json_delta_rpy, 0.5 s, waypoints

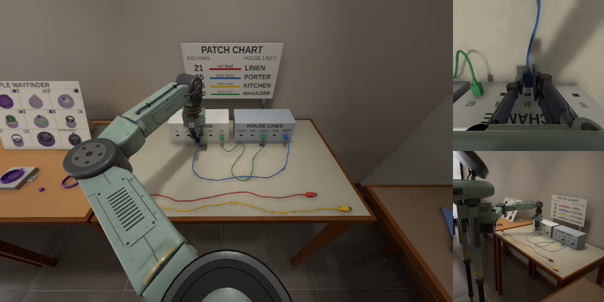R 798 128 68, 0 0 -100, -2 100 0, 15. Base. Head 0 45. Camera 238 0 551, 71 0 -70, 0 -100 0

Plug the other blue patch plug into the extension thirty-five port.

{"arm": {"position": {"x": 16.5, "y": -0.7, "z": 0.4}, "grip": 0.00}}
